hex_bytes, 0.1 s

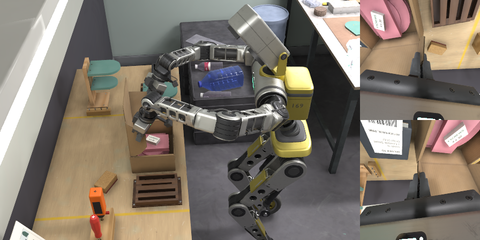R -199 1091 1455, -53 80 -28, 47 0 -88, 2. L -201 1064 1186, -33 94 13, -38 0 -92, 2. Base. Camera 1277, -3 64 77, 100 4 0

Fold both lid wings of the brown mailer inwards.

7FC84180288E8028C3FFF7FE7CB8017B67FA71BFFF800800800
